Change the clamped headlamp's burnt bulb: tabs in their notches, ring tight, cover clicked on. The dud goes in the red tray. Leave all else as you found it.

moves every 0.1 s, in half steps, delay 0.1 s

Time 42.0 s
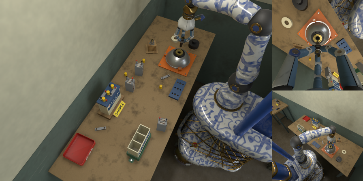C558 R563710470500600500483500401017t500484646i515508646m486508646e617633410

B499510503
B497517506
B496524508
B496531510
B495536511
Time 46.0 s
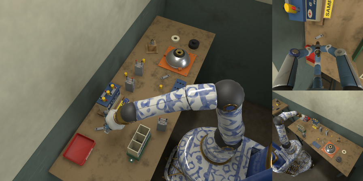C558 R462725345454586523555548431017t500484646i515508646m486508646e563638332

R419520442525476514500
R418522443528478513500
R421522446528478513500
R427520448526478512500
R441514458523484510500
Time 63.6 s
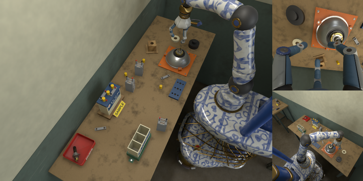C558 R563725494501600499433500426066t500460646i535520647m464520647e604642431

R503536600504454501500
R502556584503464502500
R502572561502474501500
R499568534502486501500
R499552514
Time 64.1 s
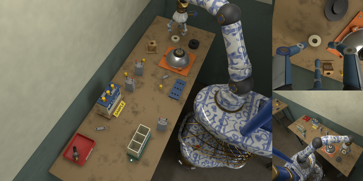C558 R564739516501600499462499407066t500459646i535521647m464520647e600654448

R500528503
hold
hold
hold
R501516498
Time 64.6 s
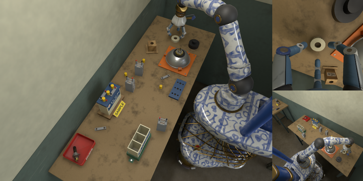C558 R564744517500600500462500407066t500459646i535521647m464520647e599655449

R501532498
R500540500
R500538500
R500530500
R500518500t500502500i498499500m502499500
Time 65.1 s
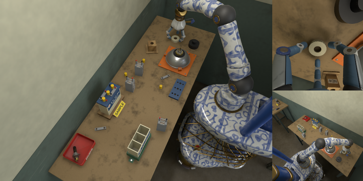C558 R564753517500600500462500407066t500459646i535521647m464520647e598657451

Rt500508500i493496500m507496500
R500502500t500511500i490494500m510494500
Rt500511500i490494500m510494500
Rt500501500i498499500m502499500
Rt500505498i492495497m508495497
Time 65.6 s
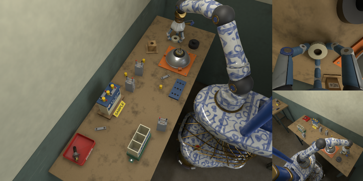C558 R564755517500600500462500407050t500468647i529517647m471517647e598657451

R500500500t500511496i485491494m515491494
R500494500t500514495i482490492m518490492
R500486500i483491493m517491493
R500476500
R500470500
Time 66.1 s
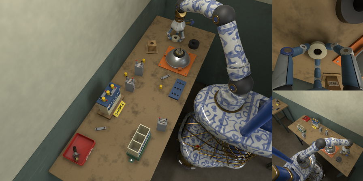C558 R564752517500600500462500407048t500468646i528516646m472516646e599657451

R500480500
hold
R500500500
hold
R501496498500498500500
R500478497500492500500
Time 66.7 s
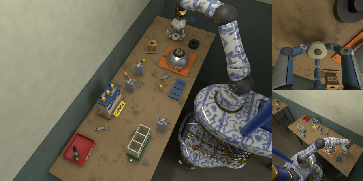C558 R564749517500600500463500407048t500468646i528516646m472516646e599656450

R499458492500484500500
R499440472500474500500
R500432450500466500500e514458451
R498440429500462500500
R496454415498462499500
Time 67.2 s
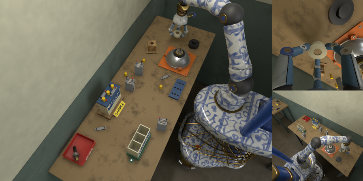C558 R564734506499600500488500401048t500468646i528516646m472516646e603646439

R497462410498462499500
R497464408498462499500
R495464406498464499500
R497464408498464499500
R497468418498462499500
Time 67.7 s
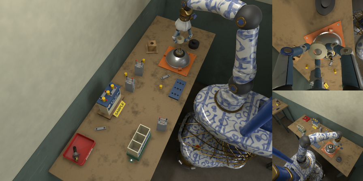C558 R563724481500600500524500403048t500468646i528516646m472516646e612636420

R497476430498464499500m516490494
R498496453498470499500
R499514474499478502500
R497514490499490502500
R500504497
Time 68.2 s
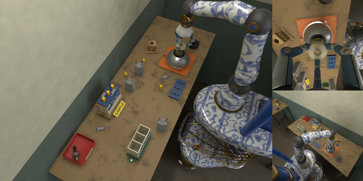C558 R563723470500600500546500411048t500468646i527516646m472515646e615634413

R500500500498500499500
hold
hold
R500516500
R499530502
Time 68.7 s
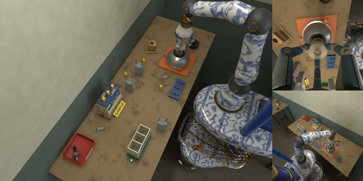C558 R563725470500600500546500411048t500468646i527516646m472515646e615634414

R499534502i485490494
R500530500
R500524500
R500520500
R500518500
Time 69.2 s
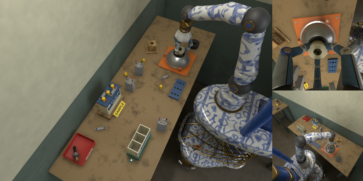C558 R563732470500600500546499411048t500468646i528515646m472516646e613635416

R500516500
hold
R500502500
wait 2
R500502500500512500500
R500502500500526500500
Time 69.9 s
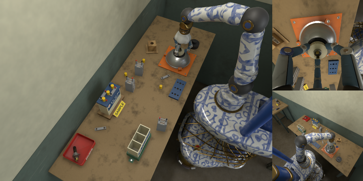C558 R563734470500600500545500411048t500468646i528515646m472516646e613635417

R500502500500546500500
R500502500500566500500
R500502500499584502500
R500502500499596502500
R500502500498602499500
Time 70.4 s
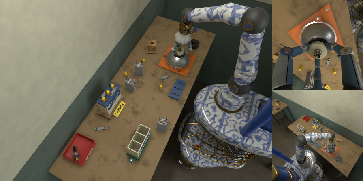C558 R563734470500600500488500401048t500468646i528515646m472516646e612635416

R500502500497604500500i484492494m515489494
R500502500499602502500
R500502500500602500500
R499502502499604502500
R499502502499604502500
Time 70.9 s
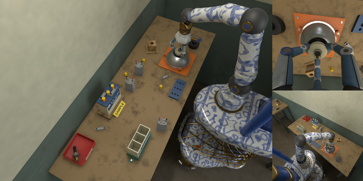C558 R563734470500600500411500454048t500469646i528516646m472516646e611635415

R500502500499602502500
R499502502499602502500
R499502502499602502500
R499502502500604500500
R500502500500604500500
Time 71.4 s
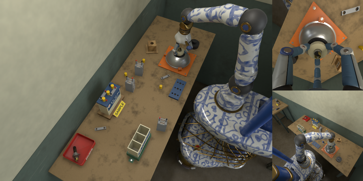C558 R563734470500600500412500548048t500469646i528516646m472515646e610635414

R502502501499602502500
R500502503499602502500
R499502502500604500500
R500502500502604501500
R502502501502602501500
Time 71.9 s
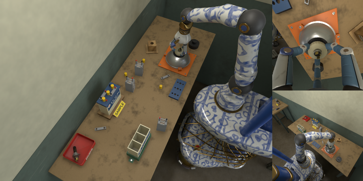C558 R563735470501600500490500600048t500468646i528516646m472515646e609635414

R502502501499602502500i484490494m516491494
R500502500499600502500
R500502500500584500500
R500502500500562500500
R500502500500534500500
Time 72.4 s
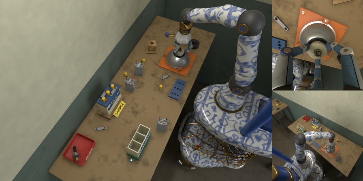C558 R563735470500600499570500572048t500468646i528515646m472516646e608635413

hold
hold
R500500500
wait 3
Rt500511497i486493495m513491495
R500502500500498500500t500504499i494497498m505496498
R500502500501496498500t500499500i501500500m499500500
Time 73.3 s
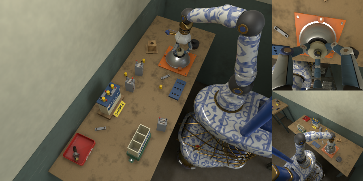C558 R563735470500600499576501565049t500468646i528516646m472516646e608635413

R500502500501494498500t500499500i501500500m499501500
R500502500500484500500t500498500i501500500m499501500
R502502501500472500500t500498500i502501500m499501500
R500502500500450500500t500496500i504502500m496503500
R500500500500428500500t500494500i506503500m496503500
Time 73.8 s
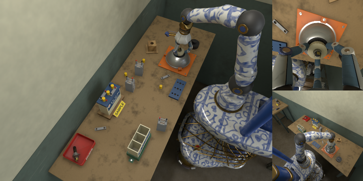C558 R563735470500600500558500582055t500464646i531517646m469518646e608635413

R500500500502410501500t500496500i504502500
R500500500502398501500m498501500
R500498500501394498500i500501500
R500498500501392498500
R499500502500392500500
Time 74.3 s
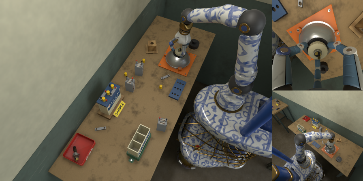C558 R563735470500600500467500594064t500460646i535520646m466520646e609635414

R500500500500394500500
R500500500501394498500
R500500500501392498500
R500500500500392500500
R500500500500394500500
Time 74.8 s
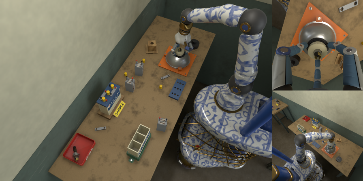C558 R563735470500600500402500520064t500460646i535520646m466520646e610635415

R500500500501392498500
R500500500501392498500
R500498500500394500500
R500498500500392500500
R500500500501392498500
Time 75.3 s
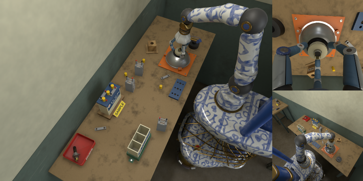C558 R563735470500600500433500426064t500460646i535520646m466520646e611635416

R500500500501394498500
R500500500500392500500
R500500500500396500500
R500500500500410500500
R500500500500428500500t500502500i498499500m502499500
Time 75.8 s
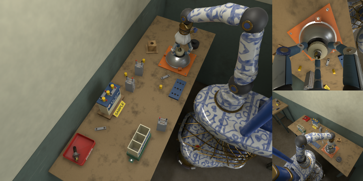C558 R563735470500600500523500403064t500460646i535520646m466520646e612635417

R502500501502452501500t500507500i493496500m507496500
R500500500502474501500t500511500i490494500m510494500
R500498500500488500500t500511500i490494500m510494500
Rt500501500i497498499m503498499
R500500500t500506497i490494495m511494495
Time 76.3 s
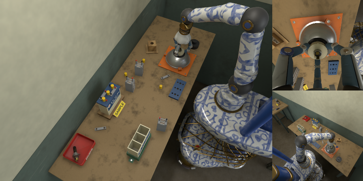C558 R563735470500600500547500412052t500467647i529517648m470517648e613635417

Rt500512495i483489492m519490492
R500500500500504500500t500514495i482489492m519490492
R500498500500512500500i483490493
R500498500500524500500
R500498500500546500500
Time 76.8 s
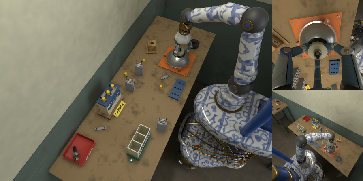C558 R563735470500600500538500407050t500467646i529516646m472516646e612635417

R500498500500566500500i482491493
R500500500500584500500
R500500500500596500500
R500498500499602502500
R500498500499602502500
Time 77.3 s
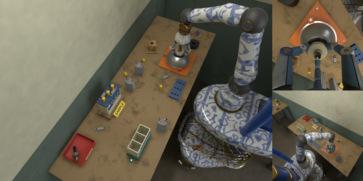C558 R563735470500600500459500409050t500467646i529516646m472516646e612635416

R500500500500602500500
R500500500500602500500
R500500500499602502500
R500500500499602502500
R500500500499602502500
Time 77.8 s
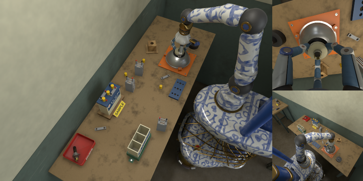C558 R563735470500600500402500483050t500467646i529516646m472516646e611635415

R500500500499600502500
R500500500499600502500i482492493m517489493
R500500500500602500500
R500500500500602500500
R500500500499602502500
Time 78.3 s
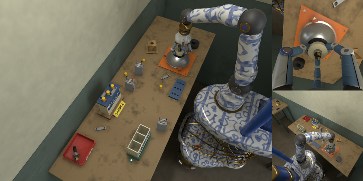C558 R563735470500600500430500572050t500467646i528516646m471516646e609635414

R500500500499602502500
R500500500500602500500
R500500500500602500500
R500500500499602502500
R500500500499602502500
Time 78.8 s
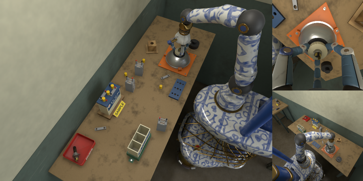C558 R563736470500600499520500598050t500467646i528517646m471516646e608635414

R500500500500598500500
R500500500500582500500
R500500500502560501500
R500500500502532501500
Rm518491493
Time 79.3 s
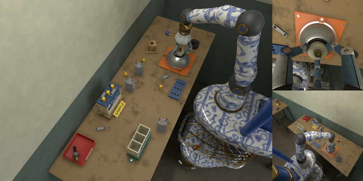C558 R563736470500600500576500565050t500467646i528517646m471515646e607635413

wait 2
Rt500506498i491495497m509495497
R500500500500498500500t500499500i499500500m500499500
R500500500500496500500i501500500m499500500
R500500500500492500500t500499500i501501500m499501500
R500500500500484500500t500498500i502501500m499501500
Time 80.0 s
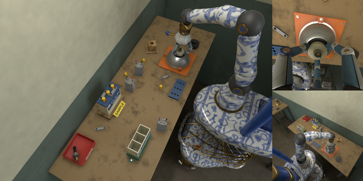C558 R563736470500600500575500566053t500466646i529518646m469516646e607635413

R500500500500474500500t500497500i502501500m498502500
R500498500501450498500t500496500i503502500m497502500
R500498500501426498500
R500500500500410500500i503501500m498502500
R502500501500398500500t500499500
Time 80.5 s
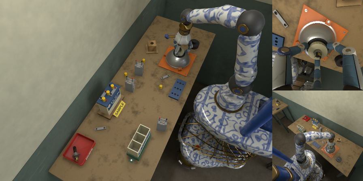C558 R563735470500600500536500593061t500462646i532520646m466518646e608635413

R500498500500394500500
R500498500501392498500
R500500500501392498500
R500500500500394500500
R500500500500394500500t500499500
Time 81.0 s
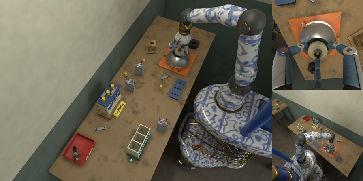C558 R563735470500600500440500580063t500461646i534520646m466519646e609635414

R500500500500392500500
R500500500501392498500
R500498500501394498500
R500498500500392500500
R500500500500392500500
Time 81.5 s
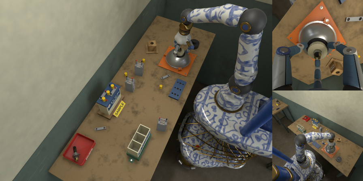C558 R563735470500600500401500489063t500460646i534520646m466519646e611635415

R500500500501394498500
R500500500501394498500
R500500500500392500500
R500498500500392500500
R500498500500394500500
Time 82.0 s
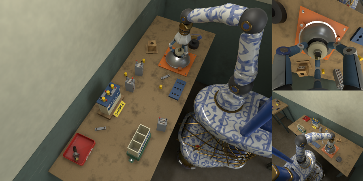C558 R563735470500600500458500409063t500460646i534520646m466519646e612635416

R500500500502396501500
R500500500502408501500
R500498500501428498500t500502500i498499500m502499500
R502500501501452498500t500507500i493496500m507496500
R500500500500474500500t500511500i490494500m510494500
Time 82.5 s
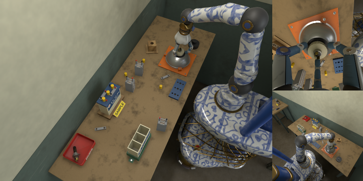C558 R563735470500600500539500408062t500461646i533519646m466519646e612635417

R500498500500490500500t500511500i490494500m510495500
Rt500502499i496497498m505497498
R500500500t500511495i484490492m518490492
Rt500521491i473484485m529484484
Rt500523490i471483484m531483483
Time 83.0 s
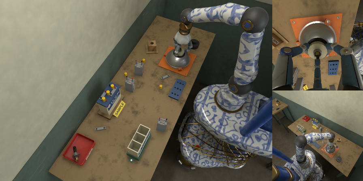C558 R563735470500600500546500411049t500467646i527516646m472516646e612635417

R500500500500508500500m530483484
R500500500500518500500
R500500500500536500500m529483484
R500500500499558502500
R500500500499578502500
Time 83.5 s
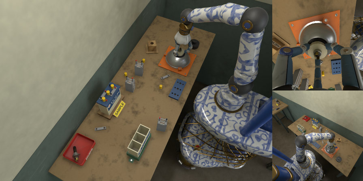C558 R563735470500600500526500404047t500468645i528515646m473516646e612635417

R500500500500594500500
R500500500500600500500
R500500500500602500500i470485484m528482484
R500500500500602500500
R500500500499602502500
